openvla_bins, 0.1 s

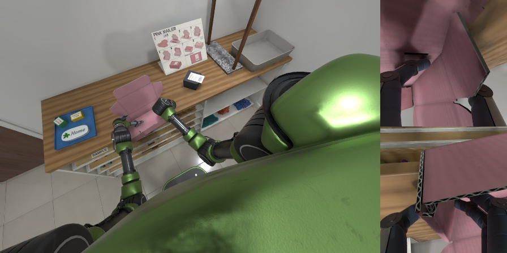R -172 -115 901, -35 10 93, -81 47 -35, 29, tips 0 -21 144, 12 29 146, -12 23 146. L -401 -57 869, 7 -37 93, -86 -49 -13, 42, tips 0 9 148, 12 -29 147, -12 -72 149. Base. Camera 1594, 0 -43 -90

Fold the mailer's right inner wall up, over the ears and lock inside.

128 127 127 125 124 130 20 128 129 128 128 126 128 128 127 128 128 128 128 128 128 128 81 128 128 128 128 128 128 128 128 128 128 128 128
